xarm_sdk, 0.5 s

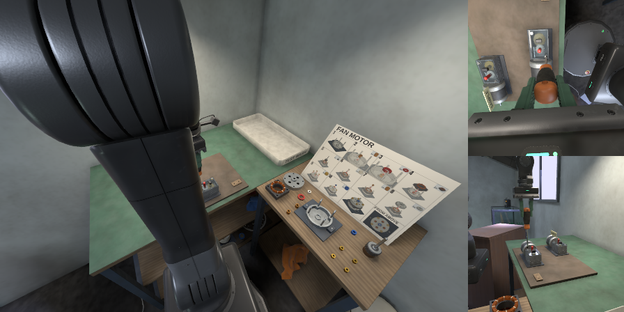R 394 -60 1097, 1 0 -100, -97 -25 -1, 31. Camera -91 -29 1528, 71 -26 -66, -35 -94 0
arm.set_servo_cartesian([394.2, -60.1, 1097.3, -179.5, -0.1, -75.7])
arm.set_gripper_position(240)

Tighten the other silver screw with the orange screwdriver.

arm.set_servo_cartesian([394.7, -60.2, 1103.2, -179.9, 0.1, -105.7])
arm.set_gripper_position(1)
